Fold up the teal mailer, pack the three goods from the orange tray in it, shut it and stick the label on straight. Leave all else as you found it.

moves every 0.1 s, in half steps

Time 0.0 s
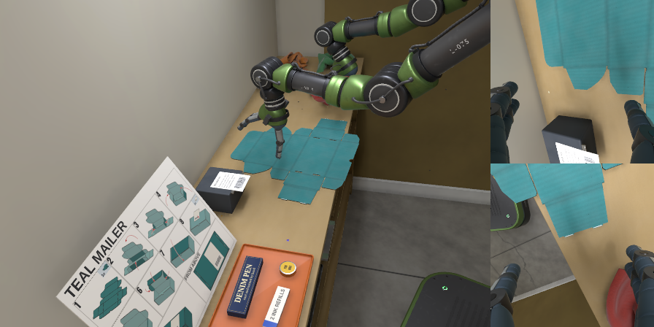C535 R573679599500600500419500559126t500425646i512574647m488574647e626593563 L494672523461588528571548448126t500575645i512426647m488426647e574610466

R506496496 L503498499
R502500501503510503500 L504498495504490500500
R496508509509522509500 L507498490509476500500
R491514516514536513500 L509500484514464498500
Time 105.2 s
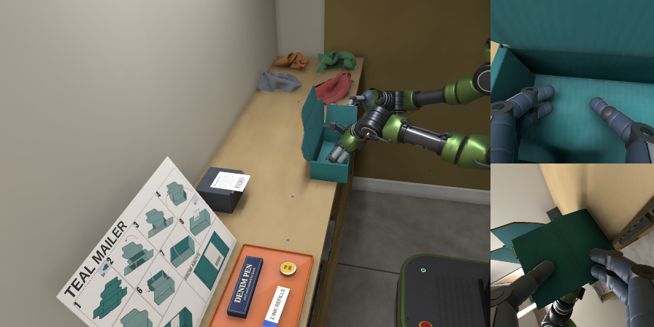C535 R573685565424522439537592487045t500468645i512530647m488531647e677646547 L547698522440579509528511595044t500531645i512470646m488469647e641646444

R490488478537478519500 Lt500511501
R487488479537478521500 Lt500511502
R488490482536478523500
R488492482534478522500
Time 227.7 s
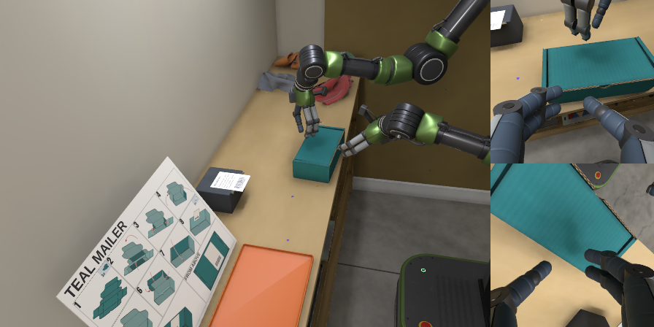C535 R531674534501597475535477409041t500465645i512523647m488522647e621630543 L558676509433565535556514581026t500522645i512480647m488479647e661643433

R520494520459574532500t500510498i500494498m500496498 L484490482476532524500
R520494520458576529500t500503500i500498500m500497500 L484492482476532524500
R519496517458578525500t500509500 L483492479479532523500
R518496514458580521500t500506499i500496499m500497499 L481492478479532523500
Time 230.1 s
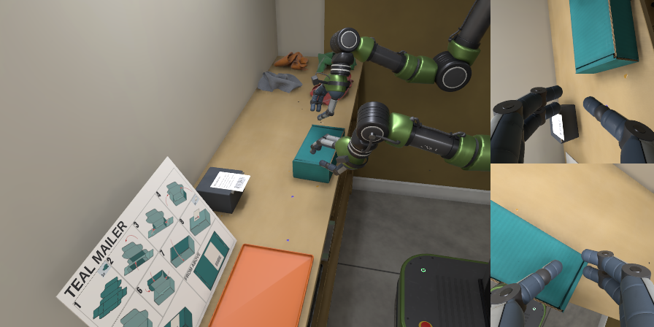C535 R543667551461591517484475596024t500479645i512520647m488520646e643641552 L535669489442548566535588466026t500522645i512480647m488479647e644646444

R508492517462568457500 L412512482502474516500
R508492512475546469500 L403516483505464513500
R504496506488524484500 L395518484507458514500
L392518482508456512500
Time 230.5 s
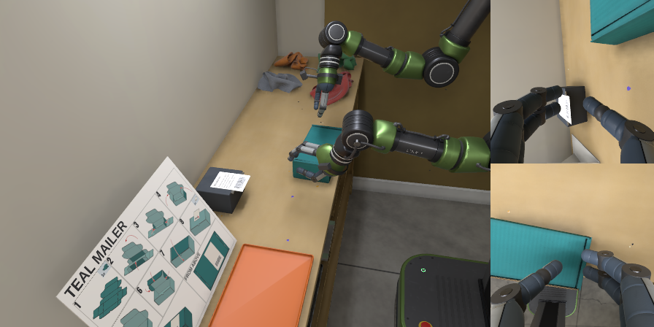C535 R545666553484598509512493599024t500479645i512520647m488520646e637639555 L517671485428542555532591474026t500522645i512480647m488479647e636646445

L392518482509454513500
L390518481509454513500
L397518485509456513500
L428512490507470510500
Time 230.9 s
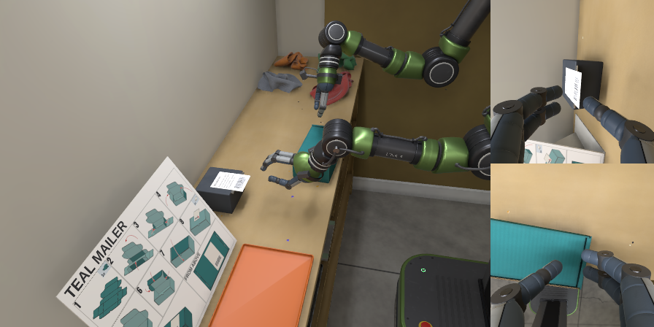C535 R545666553485598509512493599024t500479645i512520647m488520646e636639555 L498675482413533536531594487026t500522645i512480647m488479647e626645447

L465504495
hold
L503498499500498500500
hold
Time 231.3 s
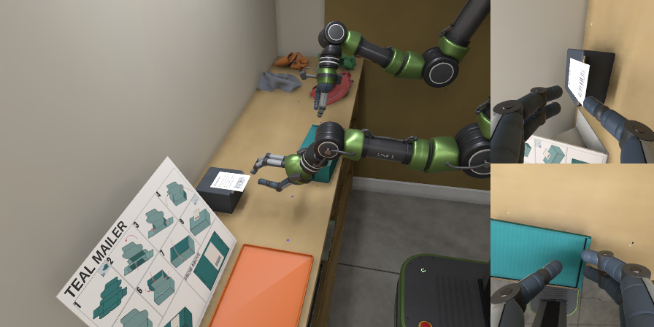C535 R545666553485598509512493599024t500479645i512520647m488520646e637639555 L493675481410531530529595490026t500522645i512480647m488479647e623644448

hold
R502498501 L488526508503500512500
L475550513507500523500
L467556514507500523500
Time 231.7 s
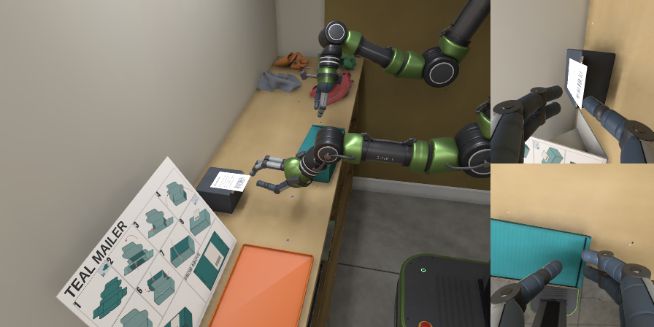C535 R545666553485598509512493599024t500479645i512520647m488520646e637639555 L491679482408525531524597492026t500522645i512480647m488479647e622644448

L466538513505500518500
L464518512
L466508511
L479502508
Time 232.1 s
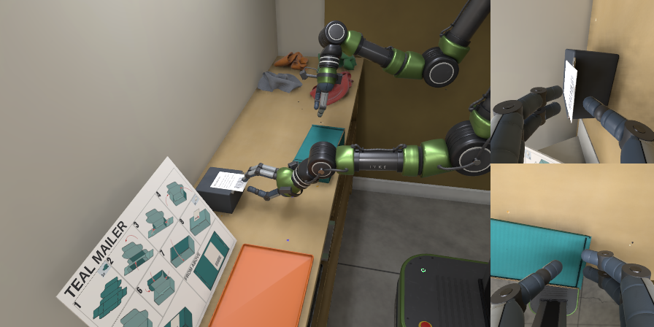C535 R545666553485598509512493599024t500479645i512520647m488520646e637639555 L484684484407517531516598494026t500522645i512480647m488479647e617643450

hold
hold
hold
hold
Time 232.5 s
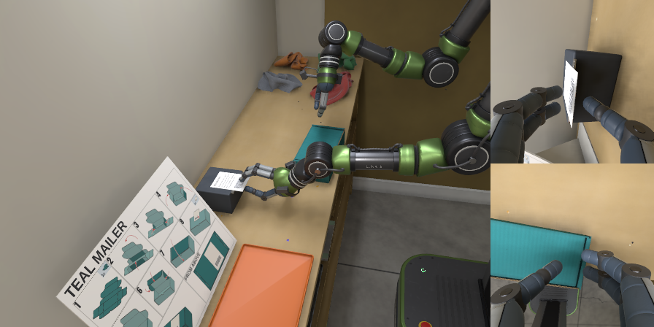C535 R545666553485598509512493599024t500479645i512520647m488520646e637639555 L483684485407517531517598494026t500522645i512480647m488479647e616643450

hold
Lt500495500i500505500m500505500
hold
Lt500495500i500506500m500505500
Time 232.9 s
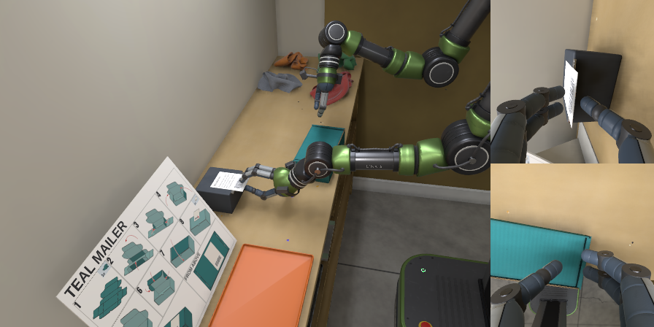C535 R545666553485598509512493599024t500479645i512520647m488520646e637639555 L483684485407518531517598494018t500518645i512483647m488483647e616643450

Lt500495500i500506500m500505500
Lt500495500i500506500m500505500
Lt500495500i500506500m500505500
Lt500495500i500506500m500505500
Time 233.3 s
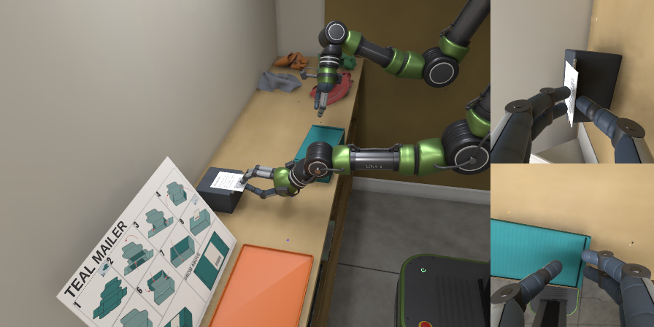C535 R545666553485598509512493599024t500479645i512520647m488520646e637639555 L483684485407518531517598494006t500513646i512490647m488488647e616643450

Lt500495500i500506500m500505500
Lt500495500i500505500m500505500
Lt500495500m500506500
Lt500498499i500503498m500502499
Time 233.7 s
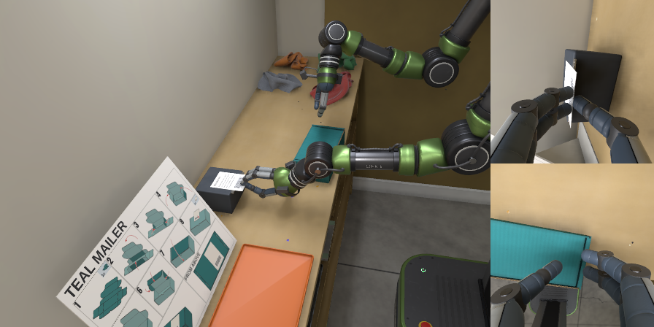C535 R545666553485598509512493599024t500479645i512520647m488520646e637639555 L483684485407518531517598494000t500508646i512493648m488493647e616643450

Lt500494496i500507496m500504497
L500498500t500490494i500510495m500506496
Li500509496
Lt500491496i500509496
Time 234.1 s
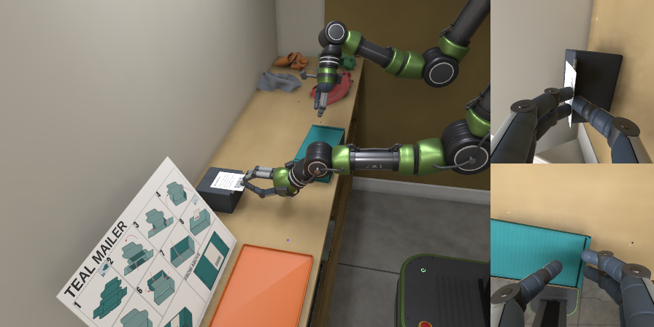C535 R545666553485598509512493599024t500479645i512520647m488520646e637639555 L483684485407517531517598494000t500507644i512494647m488494646e615642450

hold
L505496498
L508492497
L513488495
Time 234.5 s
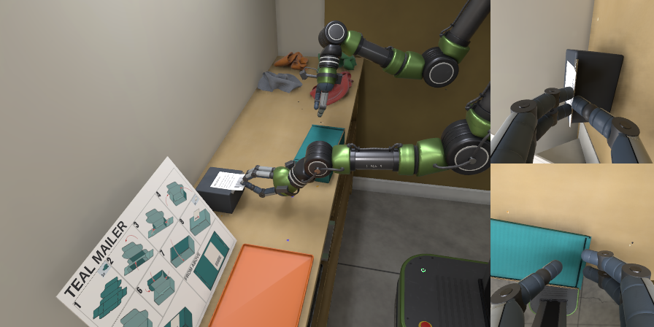C535 R545666553485598509512493599024t500479645i512520647m488520646e637639555 L483684485407517531516598494000t500507645i512494647m488494646e616643450

L520482494
L524474491
L525468489
L522462495
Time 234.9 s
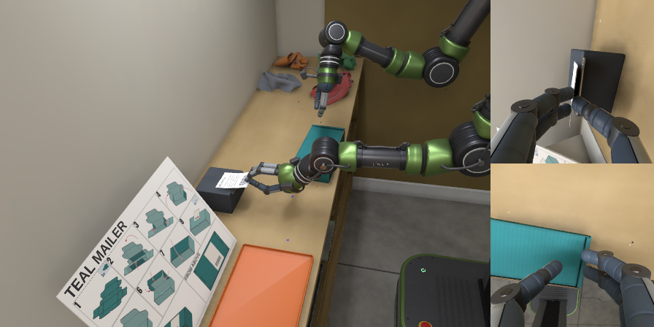C535 R545666553485598509512493599024t500479645i512520647m488520646e637639555 L487679483407518531517598494000t500507644i512495646m488493646e620644449

L519452506
L528450517500504500500
L543452521499512497500
L567464517496522494500
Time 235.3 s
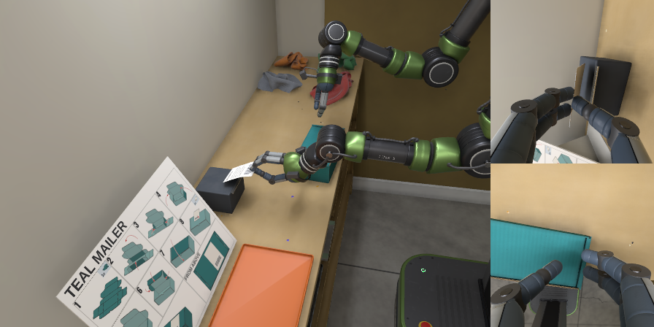C535 R545666553485598509512493599024t500479645i512520647m488520646e637639555 L492672486408519534518598493000t500507644i512495646m488493646e624645448

L590474510495530491500
L603482505493536490500
L608486503493538490500
L609486501493538490500
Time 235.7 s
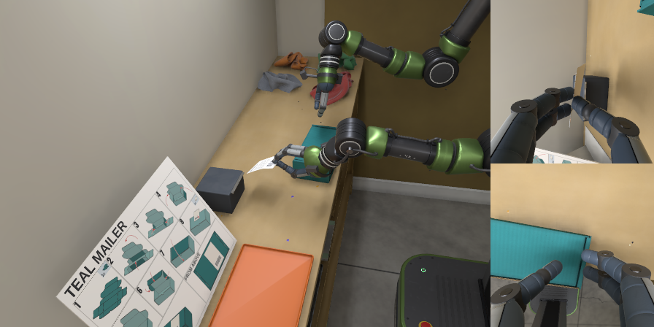C535 R545666553485598509512493599024t500479645i512520647m488520646e637639555 L510669487418526551521597485000t500507644i512495646m488493646e635646445

L609488501492538490500
L608488504493538490500
L606488508493536490500
L598490516494528493500
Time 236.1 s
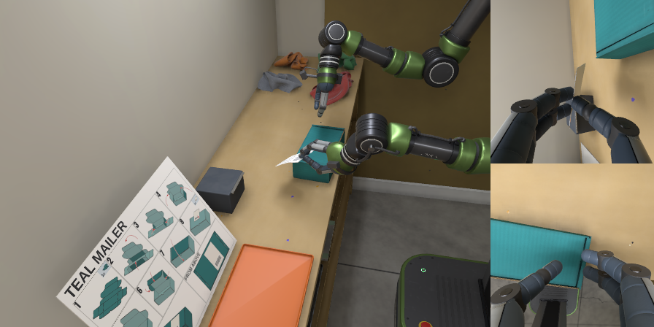C535 R545666553485598509512493599024t500479645i512520647m488520646e637639555 L528667488433533566523594476000t500507644i512495646m488493646e645646444

L589492527497516497500
L576496545502500501500
L565500564505486504500
L555502577507472510500
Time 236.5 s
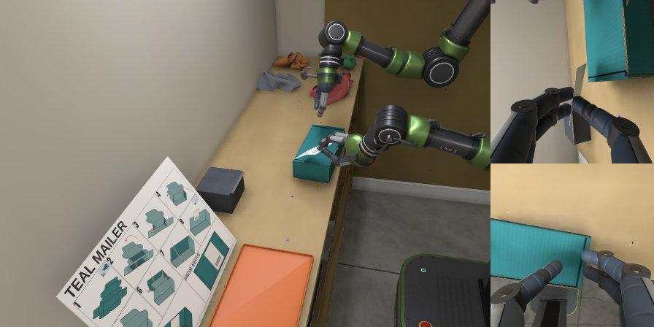C535 R545666553485598509512493599024t500479645i512520647m488520646e636639555 L541667496432533566523594476000t500507644i512495646m488493646e656645440

L547504587509464513500
L542504591511460514500
L539506594511458514500
L536506591511462514500
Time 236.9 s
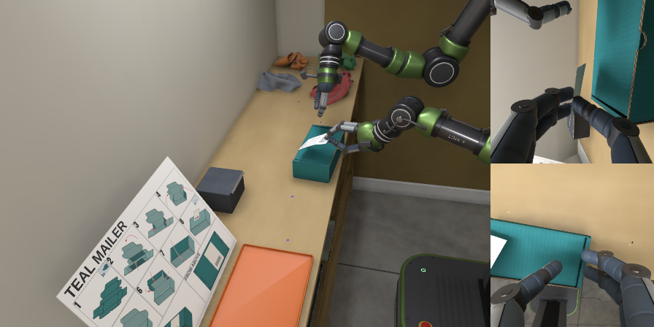C535 R545666553485598509512493599024t500479645i512520647m488520646e636639555 L548667512416523548519597487000t500507644i512495646m488493646e658644431

L531508586510468511500
L526512579507478508500
L518516572505488504500
L510516555
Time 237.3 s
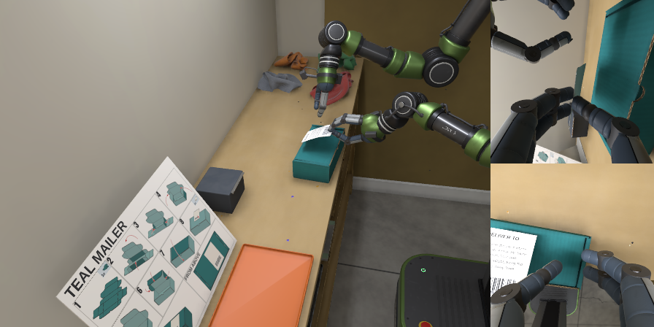C535 R545666553485598509512493599024t500479645i512520647m488520646e636639555 L552670525409517538516598493000t500507644i512495646m488493646e649645433

L506510531
hold
hold
hold
